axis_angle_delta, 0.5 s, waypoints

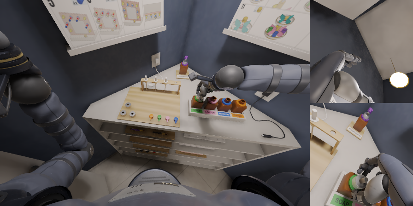R 483 -251 990, 0 1 -100, 97 -25 -1, 38, tips 15 20 124, 24 73 125, 7 73 125, -10 40 66, -21 39 59. L 344 219 1435, 32 -63 70, 20 -68 -71, 96, tips 15 12 123, 21 -106 124, 4 -106 125, -13 -107 122, -28 -104 102. Camera 126 -4 1393, 62 -3 -78, -4 -100 0

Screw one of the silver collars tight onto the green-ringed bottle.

right position: 0.1 -0.2 -0.1; rotation: 0.01 -0.02 1.00 46.5; gripper: 2.4; thumb: 0.0 0.7 0.0; index: 0.0 -0.8 0.0; middle: 0.0 -0.8 0.0; ring: 0.0 0.0 0.0; little: 0.0 0.0 0.0
left position: 0.0 0.0 0.0; rotation: -0.90 0.32 0.29 0.1
